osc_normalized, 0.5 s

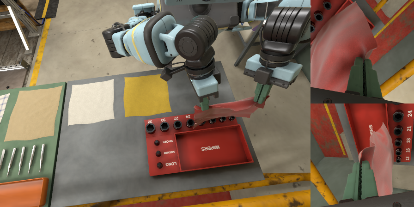R 625 -110 339, 37 20 -91, -92 0 -38, 2. L 624 64 330, 43 4 -90, 76 52 39, 2. Base. Camera 796 -256 775, -42 0 -91, 13 99 -6

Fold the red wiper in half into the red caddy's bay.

[0.000, 0.000, 0.000, 0.000, 0.000, 0.000, 1.00, 0.000, 0.000, 0.000, 0.000, 0.000, 0.000, 1.00, -0.462, 0.047, 0.000]
